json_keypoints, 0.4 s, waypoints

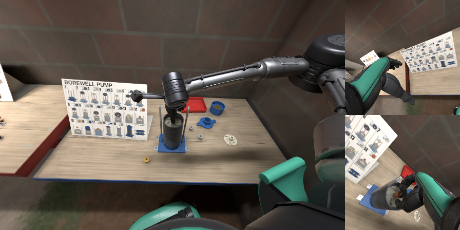R 432 -156 960, -4 -9 -100, 94 -35 -1, 36, tips 15 21 124, 23 72 125, 6 72 125, -10 40 66, -21 39 59. L 426 247 1210, 0 0 -100, -100 0 0, 96, tips 15 12 123, 21 -106 124, 4 -106 125, -13 -107 122, -28 -104 102. Base. Head -20 40. Camera 129 -29 1308, 64 -26 -72, -34 -94 4
{"right": {"points": [437.1, -145.2, 1079.3, 405.8, -146.2, 960.1, 458.1, -165.6, 959.6], "thumb": [15.4, 21.1, 123.9], "index": [23.4, 71.7, 125.4], "middle": [6.3, 71.9, 125.2], "ring": [-10.0, 39.8, 65.9], "little": [-21.0, 39.3, 59.4]}, "left": {"points": [425.7, 246.7, 1329.9, 368.1, 246.9, 1209.8, 484.1, 247.1, 1210.1], "thumb": [15.1, 12.0, 123.1], "index": [21.1, -105.7, 124.2], "middle": [4.0, -106.2, 125.3], "ring": [-12.5, -106.9, 121.5], "little": [-28.1, -104.4, 102.2]}, "base": [0.0, 0.0, 0.000], "head": [-0.349, 0.699]}

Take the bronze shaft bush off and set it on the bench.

{"right": {"points": [436.5, -144.8, 1077.1, 408.3, -146.8, 957.9, 454.7, -164.1, 957.5], "thumb": [15.4, 25.1, 123.9], "index": [23.4, 66.7, 125.3], "middle": [6.3, 66.9, 125.1], "ring": [-10.0, 39.8, 65.2], "little": [-20.7, 39.3, 59.5]}, "left": {"points": [425.2, 246.6, 1330.1, 367.6, 246.9, 1209.9, 483.6, 247.0, 1210.3]}}
